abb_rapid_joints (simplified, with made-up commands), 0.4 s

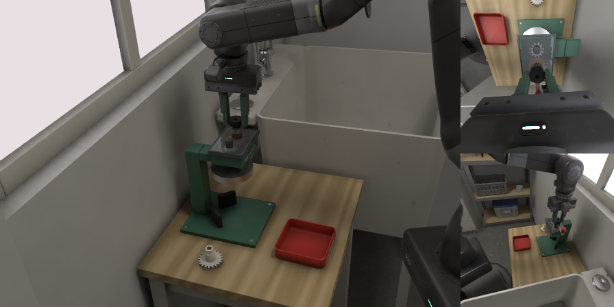R joints 23 31 71 0 78 -92, 516 -261 252, 0 0 -100, 94 -35 0, 30. Torso joints 344. Camera 544 700 761, -1 -85 -53, -100 5 -7
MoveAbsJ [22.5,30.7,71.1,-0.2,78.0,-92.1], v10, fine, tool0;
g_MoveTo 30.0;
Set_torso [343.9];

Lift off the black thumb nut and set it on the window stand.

MoveAbsJ [22.5,30.6,70.9,0.0,78.4,-144.2], v10, fine, tool0;
g_MoveTo 0.0;
